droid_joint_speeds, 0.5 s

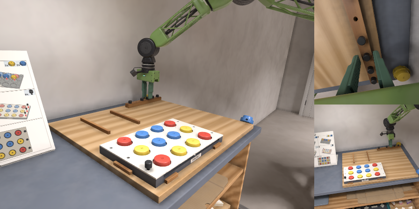R joints 15 70 59 0 51 -64, 1072 -279 43, 0 0 -100, 75 -67 0, 30. Torso joints 783. Base. Camera 1042 732 301, -2 -96 -28, -100 1 5

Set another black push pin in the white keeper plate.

[0.00, 0.02, -0.01, 0.00, -0.01, 0.00, 0.72, 0.000, 0.000, 0.000, 0.000]
